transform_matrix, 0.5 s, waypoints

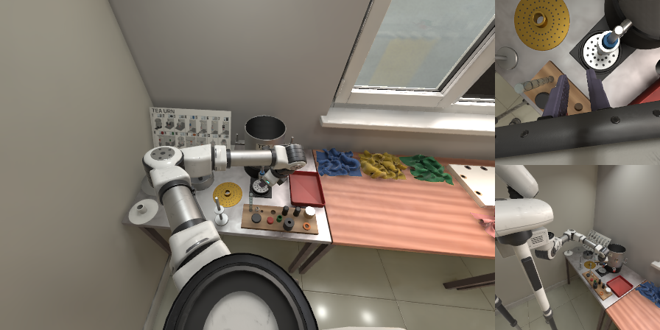R 680 -112 149, 28 30 -91, 74 -68 0, 26. Base. Camera 249 -6 744, 67 -5 -74, -8 -100 0
matrix: 0.617 0.736 0.280 0.680 0.670 -0.677 0.304 -0.112 0.414 0.000 -0.910 0.149; gripper: 0.026
base: 0.000 0.000 0.000

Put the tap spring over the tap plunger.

matrix: 0.196 0.976 0.091 0.629 0.889 -0.216 0.403 -0.085 0.413 0.002 -0.911 0.065
